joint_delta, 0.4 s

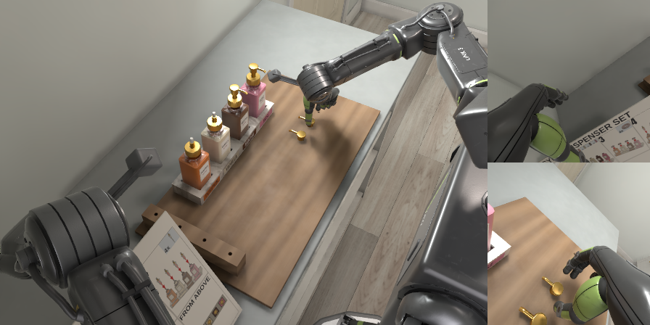R joints 91 59 -107 111 58 -101 135, 439 -374 61, 0 0 -100, 14 -99 0, 45, tips 15 17 124, 24 77 125, 6 77 125, -10 41 66, -21 39 60. L joints -13 125 36 95 112 -70 25, 467 354 411, 0 0 -100, -100 0 0, 96, tips 15 12 123, 21 -106 124, 4 -106 125, -13 -107 122, -28 -104 102. Torso joints 441. Base. Camera 158 455 920, 32 -54 -78, -86 -51 -1

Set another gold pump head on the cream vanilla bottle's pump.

R481493496484487518503493t500505500i500498500m500498500r500500500l500500499 Lt500500500 B500500500
